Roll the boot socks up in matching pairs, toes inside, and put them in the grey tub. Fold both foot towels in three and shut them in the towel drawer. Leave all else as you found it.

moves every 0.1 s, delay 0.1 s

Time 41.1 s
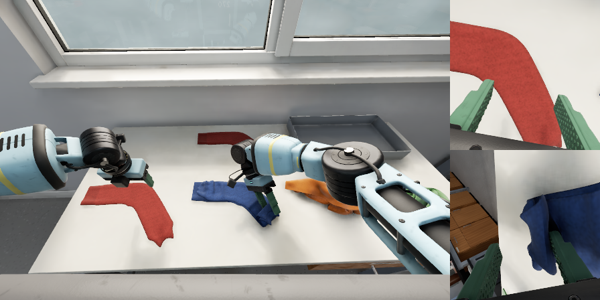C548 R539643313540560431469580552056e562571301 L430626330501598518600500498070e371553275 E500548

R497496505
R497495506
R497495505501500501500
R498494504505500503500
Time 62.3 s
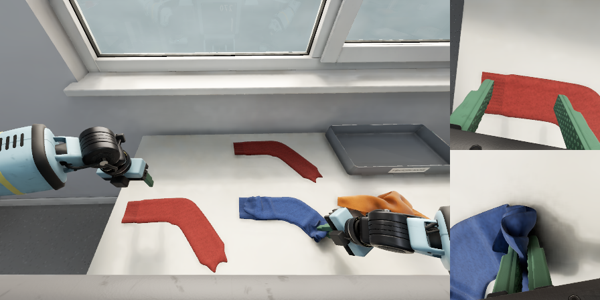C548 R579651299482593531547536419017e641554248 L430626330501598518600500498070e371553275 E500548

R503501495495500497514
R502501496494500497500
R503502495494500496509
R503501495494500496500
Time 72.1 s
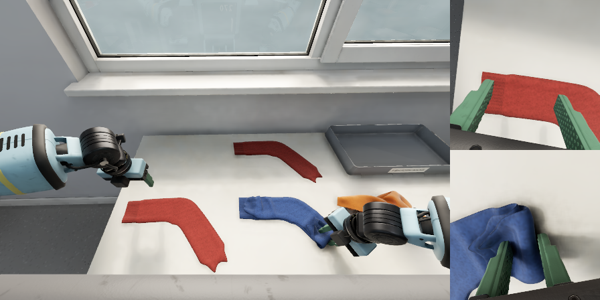C548 R581652296490598517549519415025e639554253 L430626330501598518600500498070e371553275 E500548

R499501502503500502495
R499500502504500502500
R499501502504500502495
R498501502505500503500
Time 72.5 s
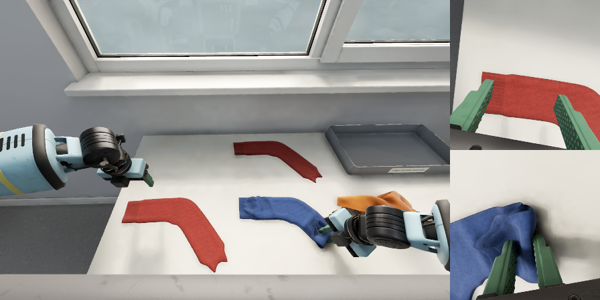C548 R581652297487597523548526417016e640554251 L430626330501598518600500498070e371553275 E500548

R499501502505500503500
R500500502504500502500
R500500501
hold
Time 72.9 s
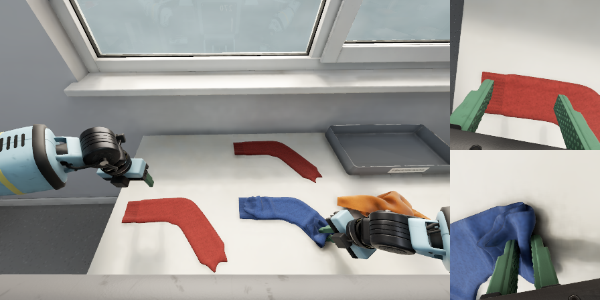C548 R580652298484595528548532418016e641554248 L430626330501598518600500498070e371553275 E500548

R500501500500500501492
hold
hold
hold
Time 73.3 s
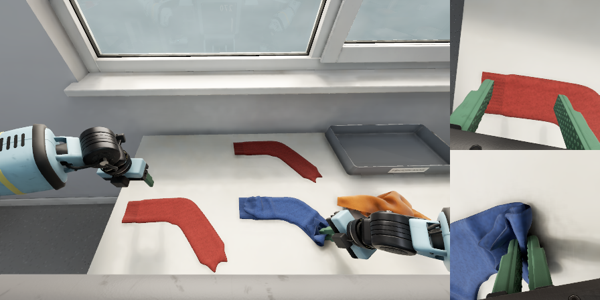C548 R580652298483594528547533418008e641554248 L430626330501598518600500498070e371553275 E500548

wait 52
R500498501498500498500
R499494502496500497500
R498492503495500497500
R498492503495500497500
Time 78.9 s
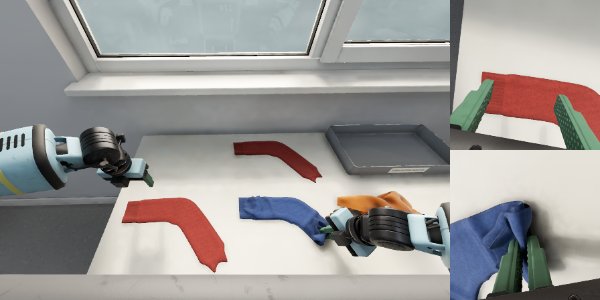C548 R580650298486596524548527417008e640554250 L430626330501598518600500498070e371553275 E500548

R499492503495500497500
R499492503495500497500
R498494504492500495500
R497495504488500493500
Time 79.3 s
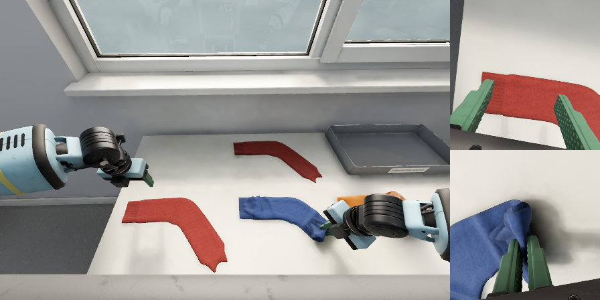C548 R579647300491599515549517415008e638552255 L430626330500598518600500498070e371553275 E500548

R498494505487500492500
R498494504486500492500
R497494504486500492500
R497494504486500492500
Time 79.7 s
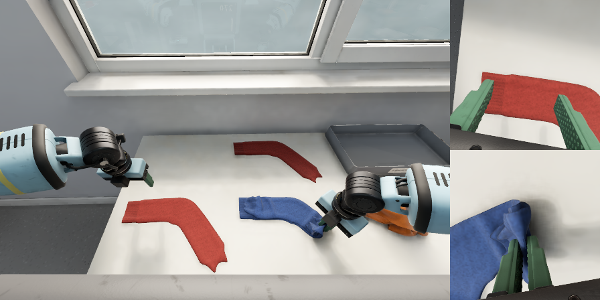C548 R578644301501600497550497413008e634551264 L430626330500598518600500498070e371553275 E500548

R498494505487500491500
R497494505487500492500
R497496504487500492500e478498526
R498498504487500492500e477498525
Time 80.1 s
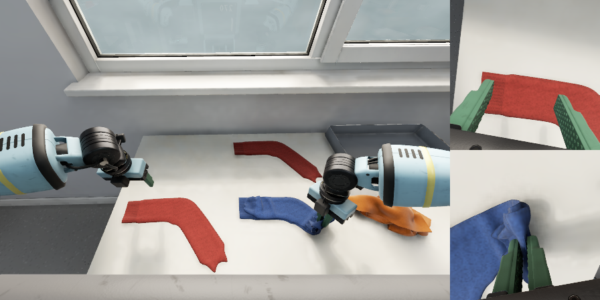C548 R577642304514596475548471417008e623551279 L430626330500598518600500498070e371553275 E500548

R498499505487500492500
R498499505488500493500
R497500504488500493500
R497499504488500492500
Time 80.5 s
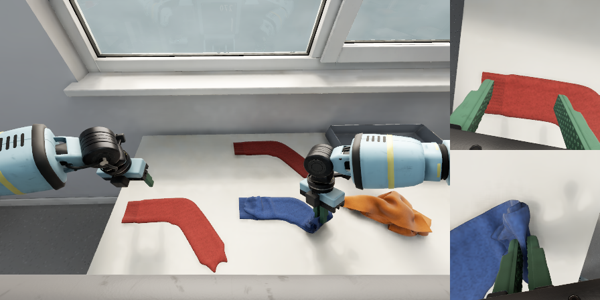C548 R576641306524587457543451424008e613552288 L430626330500598518600500498070e371553275 E500548

R497499504487499492500
R497499505488500493500
R497501506491500494500
R497504506493500496500
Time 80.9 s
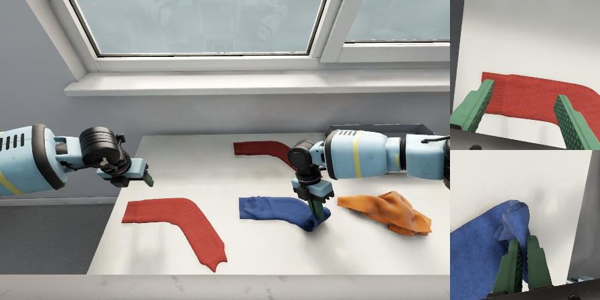C548 R574641308533576443537434434008e602556294 L430626330500598518600500498070e371553275 E500548

R497505506495500497500
R496505506495500497500
R496505506495499497500
R496505507495499497500
